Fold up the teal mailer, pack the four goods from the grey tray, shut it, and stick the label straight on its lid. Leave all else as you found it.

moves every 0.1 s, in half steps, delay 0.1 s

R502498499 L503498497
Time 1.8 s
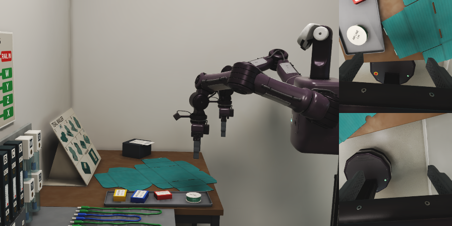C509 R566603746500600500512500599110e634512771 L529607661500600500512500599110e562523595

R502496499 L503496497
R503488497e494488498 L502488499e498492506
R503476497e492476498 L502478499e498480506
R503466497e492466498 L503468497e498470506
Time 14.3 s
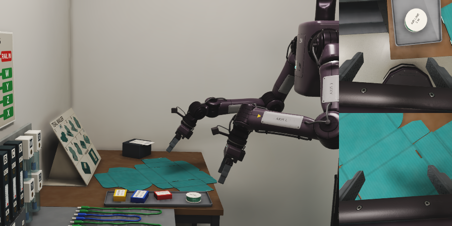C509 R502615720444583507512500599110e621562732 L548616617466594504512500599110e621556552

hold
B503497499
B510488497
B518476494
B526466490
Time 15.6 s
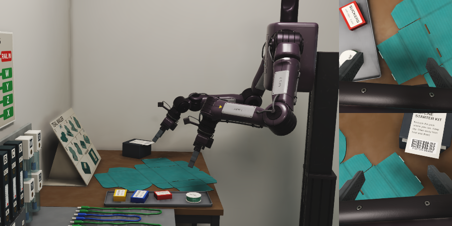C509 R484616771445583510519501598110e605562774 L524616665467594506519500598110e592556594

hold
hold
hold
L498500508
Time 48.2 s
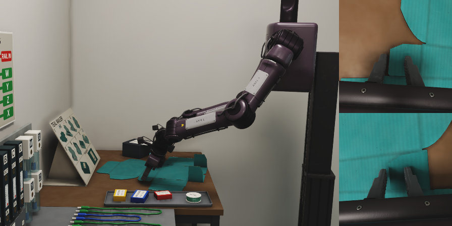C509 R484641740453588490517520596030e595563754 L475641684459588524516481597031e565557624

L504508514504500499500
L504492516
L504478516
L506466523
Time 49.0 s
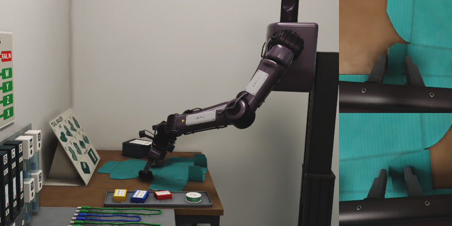C509 R484641740453588490517520596030e595563754 L476633693459588526517480596031e565557625

L511484560
L512498558
L511512553
L510524545
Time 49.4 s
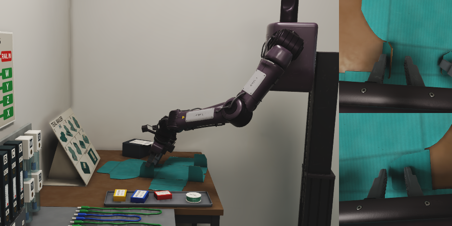C509 R484641740453588489517520596030e595563754 L478631706460588526517479596031e563557632

L509532534
L506534521
L503530511
L503524503
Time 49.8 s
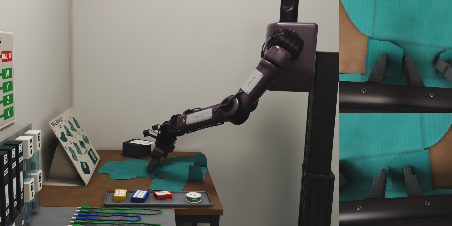C509 R484641740453588489517521596029e595563754 L479638712460588526517479596030e562557640

R504500499 L504516499
R502482499502500499500 L502508499
R504462501506500500500
R503452518512500502500
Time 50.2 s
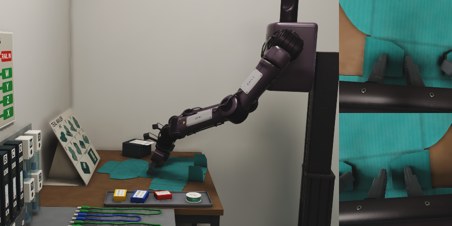C509 R484638740454588491517519597030e596563754 L479641713460588526517479596030e562556642

R508452536516500501500e510500530
R510444543518502501500
R513444539517498499506
R526458525516484494500
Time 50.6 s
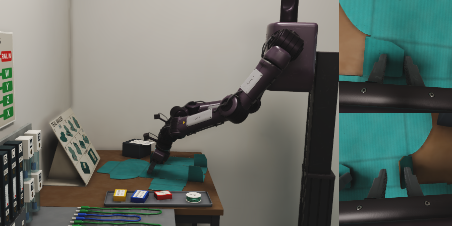C509 R486627748453588502517507598030e600564759 L479641713460588526517479596031e562556643

R538474512516470490513
R548488502516462488500
R552494501515460486519
R552496499515460484500
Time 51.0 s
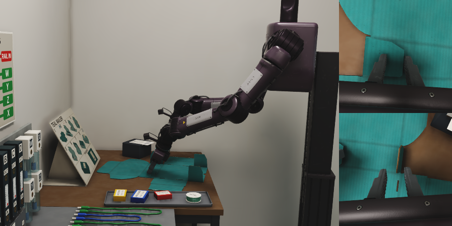C509 R495622750460591503493494600030e605565764 L479641713460588526517479596030e562556643

R554496500515460484525
R552494499515460486500
R553496497515460486515 L501496496
R553496497515460486500 L501474490496500501500
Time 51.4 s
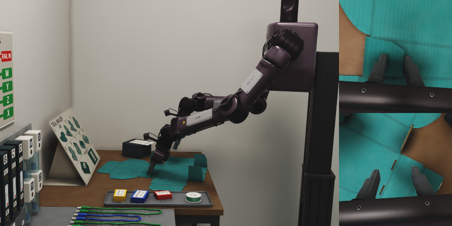C509 R507621750470595503462485591060e609566765 L479641713460588526517479596030e562556643

R554498493512460487504 L499448481489500503500
R553498489511460491500 L496434463484500506500
R552498488511460493500 L494436450483500507500e492494458
R533498495506476495500 L496460463488498505500
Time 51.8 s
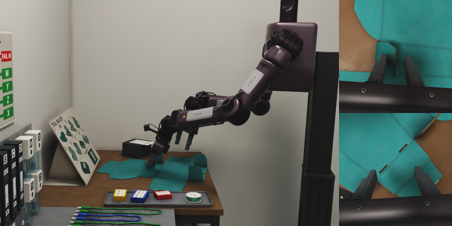C509 R518621749477597504434481573065e613567763 L479630707457589518517489598031e563557637

R511500497501492498500
hold
hold
hold
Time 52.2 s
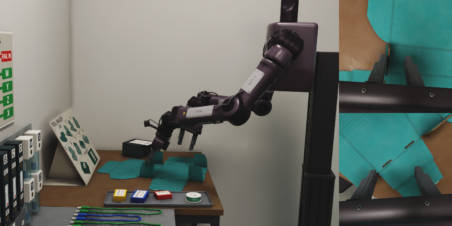C509 R521621748478597503428482567065e615568763 L478627704456589514517493598031e562556633

hold
R503496497 L505498497
R503496497 L505498497
hold
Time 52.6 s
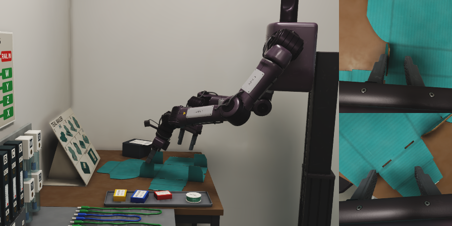C509 R521620748478597503429482568065e615568762 L478627704456589514517493598031e562556633

hold
R525500493504482499505 L530480505493500496516
R548500487507462496510 L559466512488502490539
R558500486508456494500 L580476526488502484500
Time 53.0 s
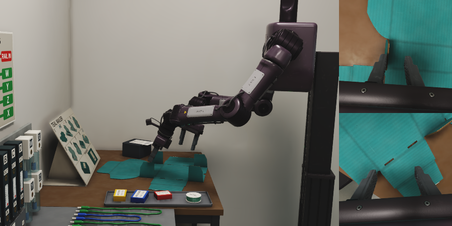C509 R526621747479598503420481556065e618568762 L484623705459591510517497598031e564558633

R557502486508456494514 L591498538489500480540
R552504486508458494500e528506483 L586524541493500481540
R545502489507464496504e533508474 L574544533496500484540
R535502488506472495500e527506479 L558546522498500487526
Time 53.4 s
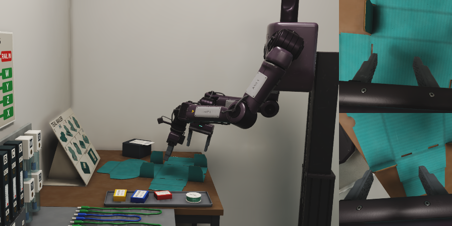C509 R536621744482598503406482530082e623569761 L501627713471595505517500599069e569561639

R526500491505478497500e519502485 L540536512498500491500
R514500494502488499500e509502492 L522520504499500496500
hold
hold
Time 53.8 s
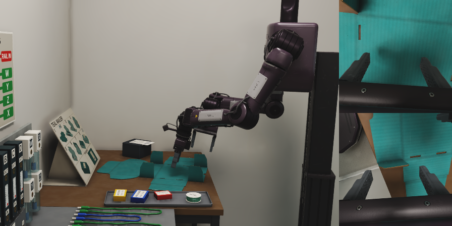C509 R540622743483598503403483517082e629570757 L508633715476597504517500599088e572562642

hold
R502498499
hold
L501498498
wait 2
